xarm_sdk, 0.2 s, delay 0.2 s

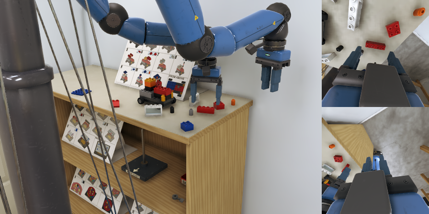R 534 -338 131, 0 0 -100, -26 -97 0, 24. L 484 -126 54, 0 0 -100, 37 -93 0, 79. Base. Camera -445 -737 458, 69 62 -36, 66 -75 -3
right.set_servo_cartesian([534.0, -338.1, 131.3, 180.0, 0.1, -15.0])
right.set_gripper_position(220)
left.set_servo_cartesian([484.2, -125.9, 53.8, -179.8, 0.0, 21.8])
left.set_gripper_position(718)
base.move(0.0, 0.0, 0.0)

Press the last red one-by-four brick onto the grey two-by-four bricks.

right.set_servo_cartesian([533.6, -337.6, 131.7, 180.0, 0.1, -15.0])
left.set_servo_cartesian([484.2, -124.9, 47.4, -180.1, -0.1, 21.9])
base.move(0.1, -0.1, 0.0)
